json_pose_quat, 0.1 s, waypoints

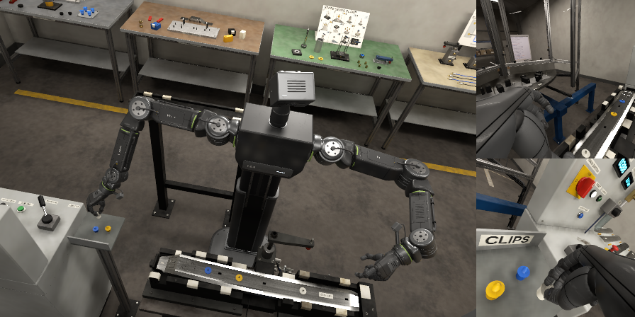R 294 -662 62, 15 0 -99, 57 -82 8, 1, tips 13 32 104, 21 46 105, 6 45 105, -8 33 52, -17 33 46. L 457 329 343, -14 -64 -76, -90 40 -17, 41, tips 13 -3 98, 13 -76 99, 5 -37 62, -8 -33 55, -18 -33 50. Base. Camera 978 -84 1287, -68 -3 -73, -16 98 11
{"right": {"position": [0.294, -0.662, 0.062], "rotation": [0.023, 0.951, 0.299, 0.070], "gripper": 0.001, "thumb": [0.013, 0.032, 0.104], "index": [0.021, 0.046, 0.105], "middle": [0.006, 0.045, 0.105], "ring": [-0.008, 0.033, 0.052], "little": [-0.017, 0.033, 0.046]}, "left": {"position": [0.457, 0.329, 0.343], "rotation": [0.240, 0.484, -0.803, 0.252], "gripper": 0.041, "thumb": [0.013, -0.003, 0.098], "index": [0.013, -0.076, 0.099], "middle": [0.005, -0.037, 0.062], "ring": [-0.008, -0.033, 0.055], "little": [-0.018, -0.033, 0.050]}, "base": [0.000, 0.000, 0.000]}

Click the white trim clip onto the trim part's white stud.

{"right": {"position": [0.295, -0.661, 0.072], "rotation": [0.022, 0.951, 0.300, 0.070], "gripper": 0.000, "thumb": [0.013, 0.039, 0.102], "index": [0.019, 0.042, 0.103], "middle": [0.005, 0.042, 0.104], "ring": [-0.008, 0.033, 0.051], "little": [-0.017, 0.033, 0.045]}, "left": {"position": [0.458, 0.328, 0.342], "gripper": 0.040, "thumb": [0.012, -0.003, 0.098], "middle": [0.005, -0.037, 0.063], "ring": [-0.008, -0.033, 0.054], "little": [-0.017, -0.033, 0.050]}, "base": [0.000, 0.000, -0.001]}
